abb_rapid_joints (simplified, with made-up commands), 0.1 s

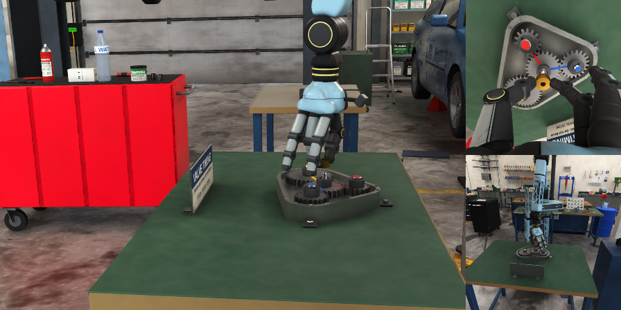R joints 28 46 -6 124 20 10 -75, 493 -280 115, 0 -1 -100, 91 41 0, 23, tips 0 -25 175, 30 95 177, 0 22 178, -30 102 174. Torso joints 740. Camera 1228 838 446, -40 -88 -24, -91 42 -3
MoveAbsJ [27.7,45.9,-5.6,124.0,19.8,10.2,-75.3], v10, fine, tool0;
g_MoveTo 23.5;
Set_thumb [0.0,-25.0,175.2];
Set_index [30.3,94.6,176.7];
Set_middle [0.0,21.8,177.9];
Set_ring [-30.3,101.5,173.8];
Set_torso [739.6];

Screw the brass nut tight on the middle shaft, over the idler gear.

MoveAbsJ [28.0,46.5,-5.2,123.9,19.8,9.6,-75.4], v50, fine, tool0;
g_MoveTo 8.2;
Set_thumb [0.0,-11.0,170.2];
Set_index [30.3,94.5,176.7];
Set_middle [0.0,-0.3,168.9];
Set_ring [-30.3,101.2,174.0];
